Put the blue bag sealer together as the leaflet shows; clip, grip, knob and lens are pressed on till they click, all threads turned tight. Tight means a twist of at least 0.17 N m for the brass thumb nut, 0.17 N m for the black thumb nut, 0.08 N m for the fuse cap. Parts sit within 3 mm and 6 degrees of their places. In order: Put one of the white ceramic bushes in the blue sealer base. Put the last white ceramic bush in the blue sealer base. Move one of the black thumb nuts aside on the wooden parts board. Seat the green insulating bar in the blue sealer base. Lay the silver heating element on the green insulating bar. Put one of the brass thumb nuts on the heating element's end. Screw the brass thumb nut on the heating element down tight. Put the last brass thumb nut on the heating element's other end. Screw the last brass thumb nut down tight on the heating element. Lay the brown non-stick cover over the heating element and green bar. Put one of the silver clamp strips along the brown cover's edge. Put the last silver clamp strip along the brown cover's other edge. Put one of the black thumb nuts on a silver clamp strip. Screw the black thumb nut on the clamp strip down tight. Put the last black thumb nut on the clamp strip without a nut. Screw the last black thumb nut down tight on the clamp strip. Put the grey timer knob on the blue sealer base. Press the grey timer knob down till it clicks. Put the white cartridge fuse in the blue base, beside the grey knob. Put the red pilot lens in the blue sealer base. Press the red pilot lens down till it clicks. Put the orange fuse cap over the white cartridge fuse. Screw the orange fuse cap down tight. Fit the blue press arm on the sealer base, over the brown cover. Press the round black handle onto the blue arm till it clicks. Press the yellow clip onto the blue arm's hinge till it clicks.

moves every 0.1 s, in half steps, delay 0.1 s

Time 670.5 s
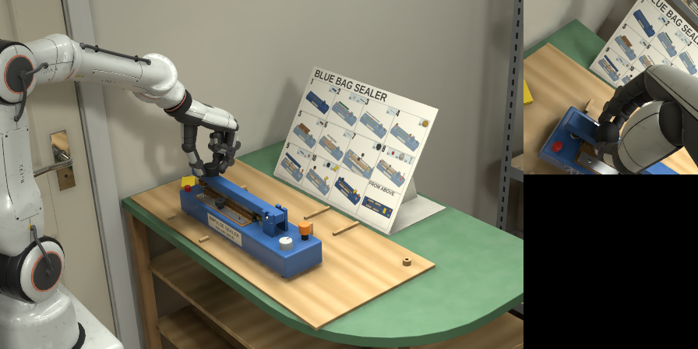C526 R459706678500600500578500562026t521540676i535587678m509589677r485561579l469560573e387606570

hold
Rt502523494i498490497m499489496
Rt499500500i500499500m500499500l500500501
Rt500499500i500501500m500501500l500500501
Rt500499500i500502500m500501500l501500500
Rt500500499i500502499m500502499l501500500
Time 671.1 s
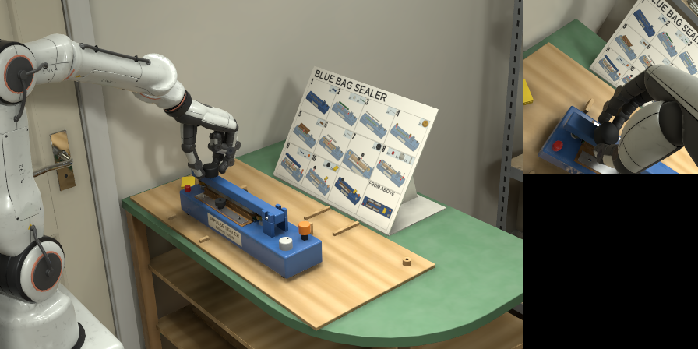C526 R459706678500600500578500562031t521537677i535589678m509590678r485561579l468560573e387606570

Rt500499499i500502499m500502499
Rt500494499i499510500m500509500r501497504l501498503
Rt501492500i499512501m500509501r500498504l500499505
Rt501495501i499508501r500497509l501497507
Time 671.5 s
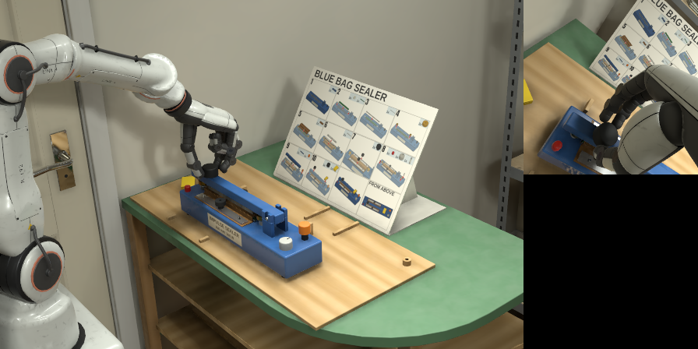C526 R459706678500600500578500562042t521533676i535596678m509597677r486559582l469558574e387606570

Rt501499500r500500506l501499504
R499494499t500502500r500499504l501500502
R499484499r500500503l501500502
R500472497r500500503
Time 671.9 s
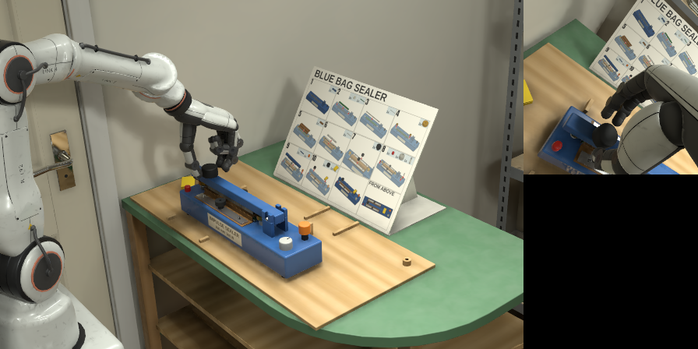C526 R459706678500600500578500562049t521531676i534601678m509601678r486558589l469557580e387606570

R500462497r500500503l500500502
R500464497r500500503l500500502
hold
Rr500499502
